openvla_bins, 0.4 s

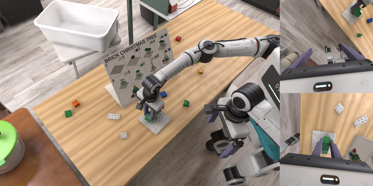R 47 113 1055, 0 58 82, -72 -56 40, 31. L 282 159 758, 0 58 82, -13 -81 57, 128. Base. Camera 1001, 0 -58 -82

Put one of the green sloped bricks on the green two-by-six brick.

127 131 132 128 129 127 0 128 128 128 128 128 128 255 128 128 128
